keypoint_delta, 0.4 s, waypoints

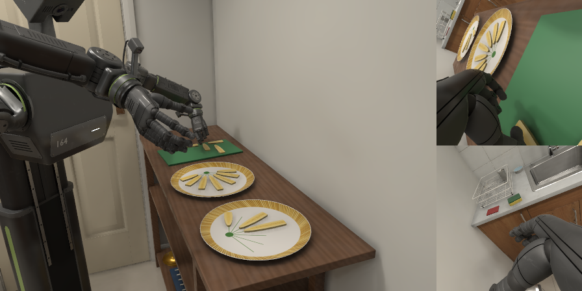R -60 173 620, 89 43 17, 6 25 -97, 81, tips 13 -10 103, 18 89 104, 3 90 105, -11 90 102, -24 88 86. L -93 510 1494, 24 97 6, -10 -4 99, 27, tips 13 -12 90, 13 -67 91, 5 -36 62, -9 -34 56, -18 -33 50. Base. Camera 1379, -1 33 94, 100 3 0

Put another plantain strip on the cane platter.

R500500500500500500500500500 L453517563482504494498500506t500500500i500500500m500500500r500500499l500500500 B500500500
